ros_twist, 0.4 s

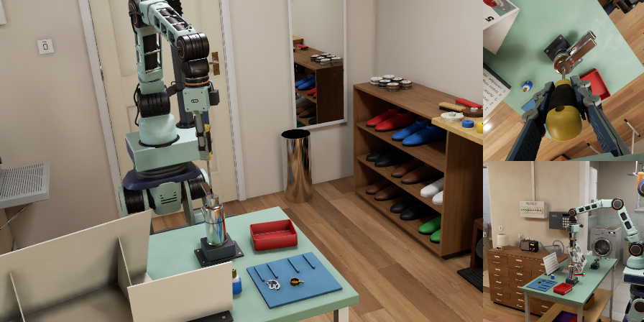R 536 42 331, 1 1 -100, -88 48 0, 28. Base. Camera 1865 -289 838, -88 29 -37, 34 94 -8

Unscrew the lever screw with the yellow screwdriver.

twist: {linear: {x: -0.005, y: 0.005, z: 0.000}, angular: {x: -0.01, y: 0.00, z: -2.08}}
gripper: {position: 0.019}
cmd_vel: {linear: {x: 0.000, y: 0.000}, angular: {z: 0.000}}
